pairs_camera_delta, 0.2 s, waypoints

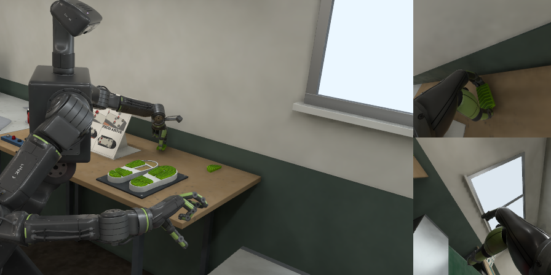R -36 224 1143, 74 54 40, 40 -83 39, 96, tips 15 -11 123, 24 102 125, 7 104 125, -10 40 66, -22 39 60. L -224 39 2197, -9 95 30, -5 29 -95, 63, tips 16 -9 125, 23 -86 126, 6 -88 125, -10 -40 63, -21 -39 57. Base. Camera 1545, 9 -95 -30

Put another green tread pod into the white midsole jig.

R: position x=+0 y=+0 z=+0 rotation rx=+0.1 ry=+0.0 rz=+0.0 thumb thumb_x=+0 thumb_y=+0 thumb_z=+0 index index_x=+1 index_y=+1 index_z=+0 middle middle_x=+0 middle_y=+0 middle_z=+0 ring ring_x=+0 ring_y=+0 ring_z=+0 little little_x=+0 little_y=+0 little_z=-1 | L: position x=+2 y=-26 z=-9 grip=-15 thumb thumb_x=+0 thumb_y=-16 thumb_z=-1 index index_x=-1 index_y=+7 index_z=+0 middle middle_x=+0 middle_y=+12 middle_z=-1 ring ring_x=+0 ring_y=+0 ring_z=-3 little little_x=+1 little_y=+0 little_z=-2 | base forward=+0 left=+0 turn_left=+0.0
